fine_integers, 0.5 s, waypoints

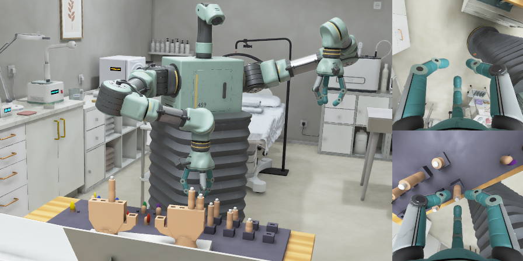R 391 -198 101, 0 0 -100, -97 24 0, 31, tips 0 -24 146, 20 12 146, -21 12 146. L 418 280 389, 0 0 -100, 0 -100 0, 39, tips 0 27 147, 24 -14 147, -24 -14 147. Base. Camera 1745 -935 653, -86 46 -22, 46 89 4
39061,-19766,10074,19339,-24732,14,3136,0,-2376,14606,2049,1171,14647,-2052,1183,14632,41760,28019,38860,31406,8,-43,3917,0,2736,14685,2387,-1405,14660,-2385,-1407,14659,0,0,0

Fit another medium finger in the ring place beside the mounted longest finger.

39162,-19772,6705,19340,-24732,25,1726,0,-1790,14607,1347,810,14652,-1351,824,14638,41793,28024,38845,31417,8,-46,3952,0,2734,14690,2414,-1428,14670,-2413,-1430,14670,8,5,1
